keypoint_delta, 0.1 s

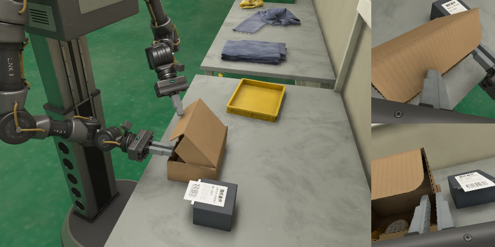R -51 633 770, 97 4 -26, -26 0 -97, 11. L -19 582 920, 33 70 -63, -89 0 -46, 0. Base. Camera 750, 0 57 82, 100 0 0

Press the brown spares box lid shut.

R474472501498506497505501518 L501502500501499501501499501 B500500500
